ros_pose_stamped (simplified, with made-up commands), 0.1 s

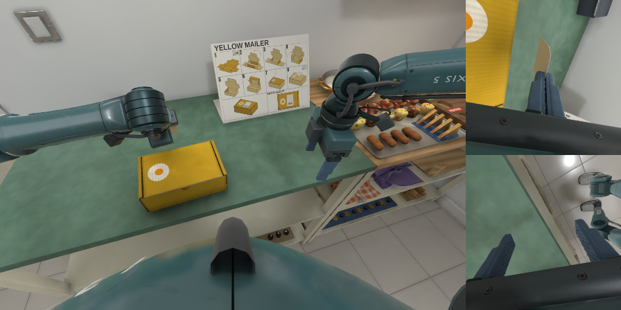R 414 -204 162, 0 -1 -100, -100 -1 0, 84. L 509 194 188, 66 26 -71, 66 26 71, 0. Base. Head 0 48. Camera 108 0 521, 67 0 -74, 0 -100 0
right_pose: {position: {x: 0.4140, y: -0.2042, z: 0.1623}, orientation: {x: 0.709, y: -0.705, z: 0.001, w: 0.003}}
right_gripper: {position: 0.0840}
left_pose: {position: {x: 0.5095, y: 0.1936, z: 0.1877}, orientation: {x: 0.520, y: 0.764, z: 0.315, w: 0.216}}
left_gripper: {position: 0.0001}
base: {forward: 0.0000, left: 0.0000, turn_left: 0.000}
head: {pan: 0.000, tilt: 0.837}

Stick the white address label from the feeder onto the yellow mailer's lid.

right_pose: {position: {x: 0.4141, y: -0.2042, z: 0.1623}, orientation: {x: 0.709, y: -0.705, z: 0.002, w: 0.003}}
left_pose: {position: {x: 0.4754, y: 0.1528, z: 0.1827}, orientation: {x: 0.530, y: 0.757, z: 0.312, w: 0.220}}
left_gripper: {position: 0.0000}
base: {forward: 0.0000, left: 0.0001, turn_left: 0.000}
head: {pan: -0.001, tilt: 0.835}
